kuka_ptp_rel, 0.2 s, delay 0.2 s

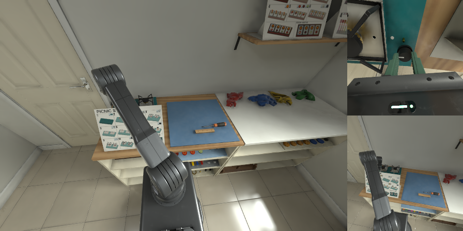R joints -33 65 49 15 63 -79, 643 369 97, -7 22 -97, -96 -28 0, 27. Torso joints 536. Base. Head -6 46. Camera -87 -6 759, 69 -8 -72, -11 -99 0

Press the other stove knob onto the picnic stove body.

PTP_REL {A1 0.30, A2 0.03, A3 0.23, A4 0.05, A5 -0.18, A6 -0.37}
GRIP(0.0)
